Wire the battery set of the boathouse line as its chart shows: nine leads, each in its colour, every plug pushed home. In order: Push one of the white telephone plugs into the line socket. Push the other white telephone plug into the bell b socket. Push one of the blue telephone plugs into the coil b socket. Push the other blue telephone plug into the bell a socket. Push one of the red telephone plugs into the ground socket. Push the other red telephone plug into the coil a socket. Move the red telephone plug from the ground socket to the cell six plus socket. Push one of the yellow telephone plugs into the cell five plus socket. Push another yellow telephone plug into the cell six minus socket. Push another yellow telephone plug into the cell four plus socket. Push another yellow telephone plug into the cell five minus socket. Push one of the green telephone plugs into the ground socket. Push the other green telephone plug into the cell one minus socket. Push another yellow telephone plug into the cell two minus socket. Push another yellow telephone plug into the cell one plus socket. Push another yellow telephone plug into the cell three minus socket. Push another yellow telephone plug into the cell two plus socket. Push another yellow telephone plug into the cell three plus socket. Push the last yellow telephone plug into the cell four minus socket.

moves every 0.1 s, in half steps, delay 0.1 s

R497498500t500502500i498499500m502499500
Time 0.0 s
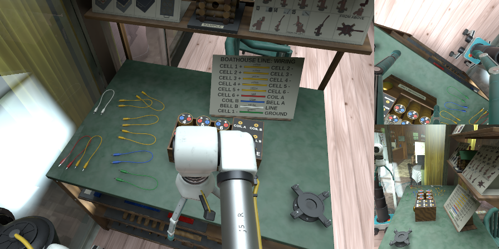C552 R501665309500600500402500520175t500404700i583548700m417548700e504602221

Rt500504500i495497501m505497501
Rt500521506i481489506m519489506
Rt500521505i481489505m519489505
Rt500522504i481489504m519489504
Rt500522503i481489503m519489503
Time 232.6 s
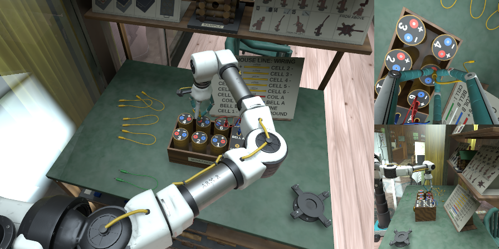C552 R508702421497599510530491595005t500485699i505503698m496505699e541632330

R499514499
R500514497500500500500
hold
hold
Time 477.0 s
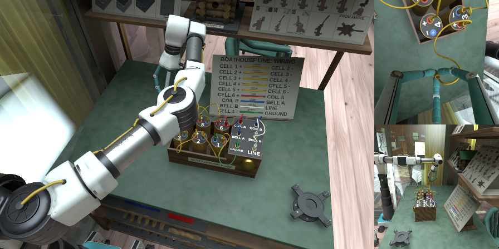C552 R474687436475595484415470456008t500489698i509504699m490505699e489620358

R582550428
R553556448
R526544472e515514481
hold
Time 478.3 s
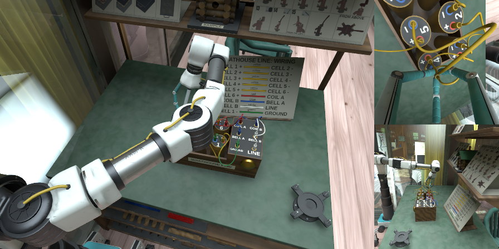C552 R489699424473595483413469461008t500490698i509504699m490505699e499625346

R497510497
R497512497
hold
Rt500505499i489494496m510495497
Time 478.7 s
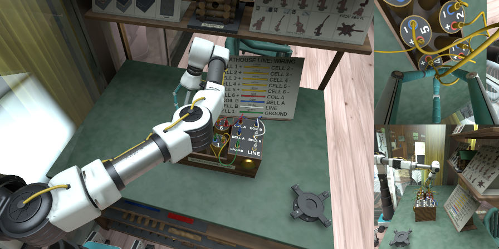C552 R489700424473595483413469461008t500490698i509504699m490505699e499626346

R499508499500500500500t500505498i488494495m511494496
Rt500505498i488493495m512493496
Rt500505498
hold
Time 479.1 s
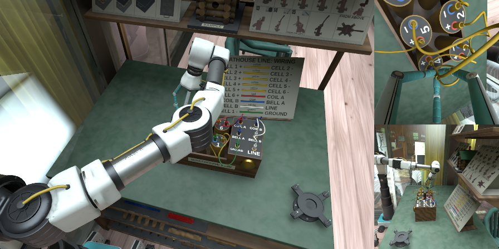C552 R489701424473595484414468461007t500491698i508505699m490506699e499626347

R497504497i489494496m511494496
R497500497t500504499m510494496
R497494497
R497486497i490494496m510494497
R497480497t500504499i490495496
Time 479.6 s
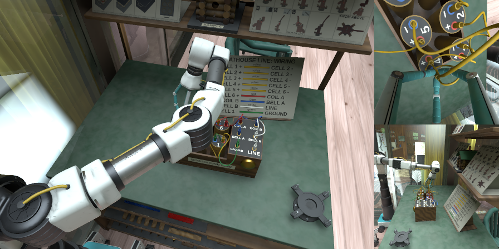C552 R489700424473595483413468461007t500491698i508504699m490505699e499626347

R497476497t500502500i493497498m507497498
R497480497
R497486497
hold
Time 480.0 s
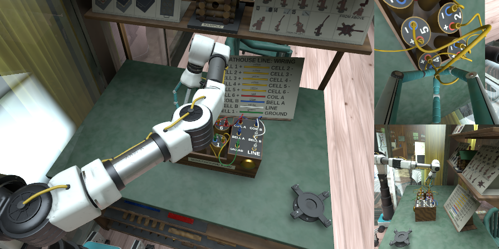C552 R489697424473595483413468461008t500489699i509504700m490505699e499625346

hold
hold
R493506499500500494500t500504499i491496497m508496498
R490512499501500490500m509496497
R490516499501500490500t500505499
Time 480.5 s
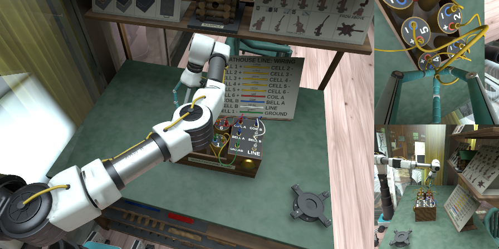C552 R489697424473595483413469461008t500490699i509504700m490505700e499625346

R493514499i490495496
R497512497500500497500t500505498m509495496
R497512497
R497510497
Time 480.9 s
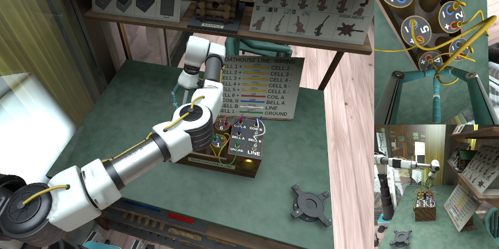C552 R489700424477596484412473461008t500490699i509504700m490505700e499625346

R497512497
Rt500506498i488494495m511494496
Rt500506498i487493495m512493496
Rt500506498m513492496
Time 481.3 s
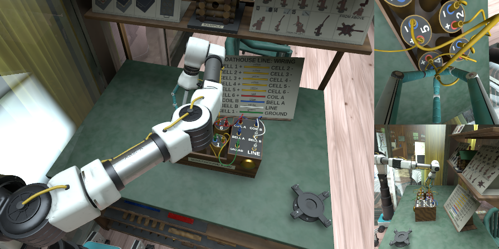C552 R489701424478596484412473461007t500491698i508505699m490506699e499625346

hold
hold
R498506496m512493496
R498500496t500505499i488493496
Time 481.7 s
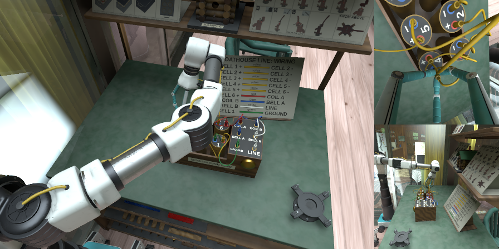C552 R489701424477596484412473461007t500492698i508505699m490506699e499625347

R498494496m511493496
R497486497i489493496
R497480497t500505499i489494496
R497476497t500504499i490495496m509495497
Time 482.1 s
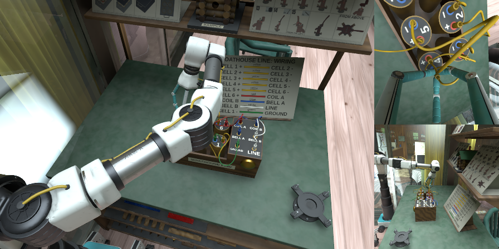C552 R489700424478596483412473461007t500490699i508504700m490505699e499625346

Rt500503499i492496497m508496498
hold
hold
hold
